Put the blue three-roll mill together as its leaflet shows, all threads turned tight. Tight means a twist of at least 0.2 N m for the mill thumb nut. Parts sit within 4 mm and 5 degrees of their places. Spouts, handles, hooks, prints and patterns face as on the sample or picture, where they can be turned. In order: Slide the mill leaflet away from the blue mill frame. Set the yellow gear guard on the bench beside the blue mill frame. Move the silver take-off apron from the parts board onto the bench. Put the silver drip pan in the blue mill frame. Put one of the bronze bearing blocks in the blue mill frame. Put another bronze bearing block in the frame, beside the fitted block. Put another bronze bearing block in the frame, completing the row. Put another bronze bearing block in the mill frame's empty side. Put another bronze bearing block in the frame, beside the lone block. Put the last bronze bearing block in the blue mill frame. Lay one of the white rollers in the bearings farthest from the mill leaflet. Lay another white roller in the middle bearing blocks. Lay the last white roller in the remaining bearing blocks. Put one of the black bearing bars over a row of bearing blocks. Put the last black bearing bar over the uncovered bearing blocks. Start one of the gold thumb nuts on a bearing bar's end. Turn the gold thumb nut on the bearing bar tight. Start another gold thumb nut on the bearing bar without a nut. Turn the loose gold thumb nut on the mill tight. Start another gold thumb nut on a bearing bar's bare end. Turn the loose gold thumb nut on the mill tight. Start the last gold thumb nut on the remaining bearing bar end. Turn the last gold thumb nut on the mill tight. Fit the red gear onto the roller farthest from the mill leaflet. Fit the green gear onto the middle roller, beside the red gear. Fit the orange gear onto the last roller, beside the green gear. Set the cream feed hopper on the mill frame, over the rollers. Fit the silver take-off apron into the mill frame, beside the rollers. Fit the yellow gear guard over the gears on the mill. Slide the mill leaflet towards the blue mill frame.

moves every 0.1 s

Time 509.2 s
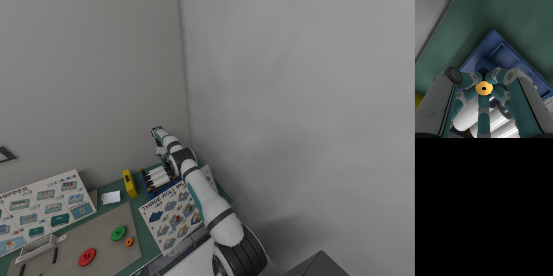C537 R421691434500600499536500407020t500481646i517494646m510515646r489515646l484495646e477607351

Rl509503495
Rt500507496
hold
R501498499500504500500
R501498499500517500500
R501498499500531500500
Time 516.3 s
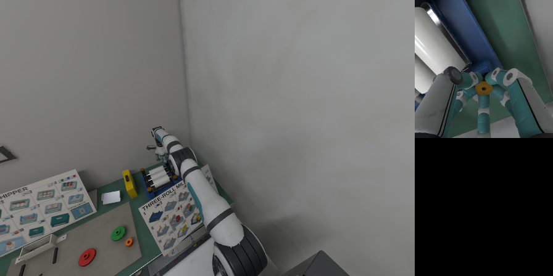C537 R421691434500600500578500563020t500482646i517495646m511515646r489515646l483494646e477607351

R501498499500508500500r508489493
R501498499500515500500i487504493m491488492
R501498499500518500500m490488492l513504493
R501498499500518500500t500510494i486506491m488487490r508486491l515504491
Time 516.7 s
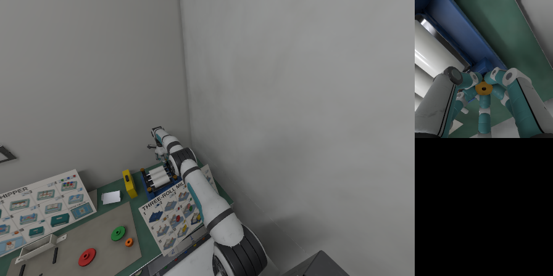C537 R421691434500600500588500547021t500482646i516493646m512514646r491516646l483496646e477607351

R501498499500518501500i485508490m487487490r507484490l516502491
R502498499500518501500i486509491m486488490r506483490
R502498499500518500500i487511491m486489490r504482490l517499491
R501498499500518500500i488513491m485491491l517498491
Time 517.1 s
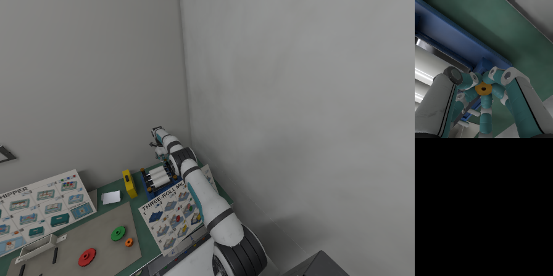C537 R421691434500600500598500522019t500483645i514491645m513511646r493517645l482498645e477607351

R501498498500519500500i489514491r502481491l518496491
R501498498500519500500i489515491m483493491r500480491l518494491
R501498499500519500500i490517491r499479490l519492491
R501498499500519500500i491519491m481495491r498478490l519490491
